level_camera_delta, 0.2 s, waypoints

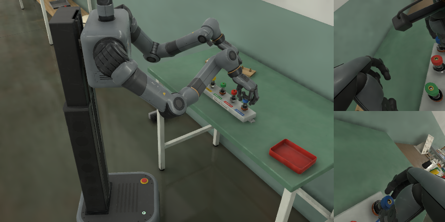R 352 856 1281, 1 100 0, 87 0 -50, 34, tips 17 21 124, 26 72 125, 6 72 125, -13 40 67. L 298 799 1488, 0 100 -1, -99 0 14, 24, tips 17 -18 108, 26 -74 109, 6 -44 75, -13 -40 67. Base. Camera 946, -1 58 81, 100 1 0

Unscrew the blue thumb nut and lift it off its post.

R500500500500500500493t500504500i500495500m500495500r500500501 L500500500500500500499t500500500i500500500m500500500r500500499 B500500500
